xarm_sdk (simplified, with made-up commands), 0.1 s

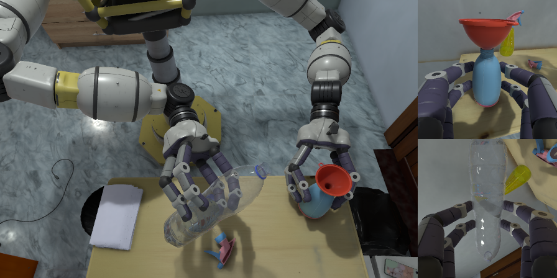R 870 165 235, 98 17 1, -12 70 -70, 70, tips 30 -46 234, 29 49 234, -29 47 233, -29 -45 233. L 836 478 82, 92 -30 -26, -31 -95 0, 54, tips 30 38 235, 29 -42 235, -29 -53 234, -29 50 234. Camera 1065 184 843, -53 0 -85, 10 99 -7
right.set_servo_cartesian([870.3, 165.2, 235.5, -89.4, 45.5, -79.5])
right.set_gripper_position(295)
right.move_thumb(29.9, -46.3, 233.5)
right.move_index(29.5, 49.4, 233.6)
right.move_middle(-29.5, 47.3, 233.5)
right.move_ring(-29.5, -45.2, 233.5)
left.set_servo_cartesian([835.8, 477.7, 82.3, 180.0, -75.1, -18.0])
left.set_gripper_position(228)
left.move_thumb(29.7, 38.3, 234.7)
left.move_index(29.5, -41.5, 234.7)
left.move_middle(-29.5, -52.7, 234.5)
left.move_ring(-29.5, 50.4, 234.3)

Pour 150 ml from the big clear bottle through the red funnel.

right.set_servo_cartesian([871.7, 195.3, 235.2, -90.5, 36.3, -78.7])
right.set_gripper_position(233)
right.move_thumb(29.7, -34.6, 230.7)
right.move_index(29.5, 31.5, 230.1)
right.move_middle(-29.5, 29.9, 229.6)
right.move_ring(-29.5, -27.0, 229.5)
left.set_servo_cartesian([835.1, 476.9, 80.8, 179.4, -74.9, -17.6])
left.set_gripper_position(166)
left.move_thumb(29.5, 33.0, 233.5)
left.move_index(29.5, -36.0, 233.7)
left.move_middle(-29.5, -47.0, 233.8)
left.move_ring(-29.5, 46.5, 233.8)
